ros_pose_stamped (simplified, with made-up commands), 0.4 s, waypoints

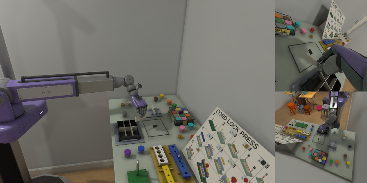R 729 259 903, 4 -2 -100, 74 -67 4, 0, tips 15 41 121, 23 53 121, 6 53 122, -8 29 64, -17 31 56. Base. Camera 823 -731 1539, -11 90 -43, 99 13 1
pose: {position: {x: 0.7291, y: 0.2593, z: 0.9032}, orientation: {x: 0.913, y: 0.408, z: 0.013, w: 0.018}}
gripper: {position: 0.0000}
thumb: {thumb_x: 0.0151, thumb_y: 0.0413, thumb_z: 0.1213}
index: {index_x: 0.0234, index_y: 0.0535, index_z: 0.1207}
middle: {middle_x: 0.0061, middle_y: 0.0531, middle_z: 0.1225}
ring: {ring_x: -0.0077, ring_y: 0.0286, ring_z: 0.0638}
little: {little_x: -0.0172, little_y: 0.0314, little_z: 0.0565}
base: {forward: 0.0000, left: 0.0000, turn_left: 0.000}

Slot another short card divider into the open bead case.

pose: {position: {x: 0.6441, y: 0.2403, z: 0.8916}, orientation: {x: 0.982, y: 0.189, z: 0.002, w: 0.004}}
thumb: {thumb_x: 0.0173, thumb_y: 0.0575, thumb_z: 0.1136}
index: {index_x: 0.0216, index_y: 0.0455, index_z: 0.1178}
middle: {middle_x: 0.0054, middle_y: 0.0447, middle_z: 0.1184}
ring: {ring_x: -0.0079, ring_y: 0.0287, ring_z: 0.0633}
little: {little_x: -0.0167, little_y: 0.0315, little_z: 0.0571}
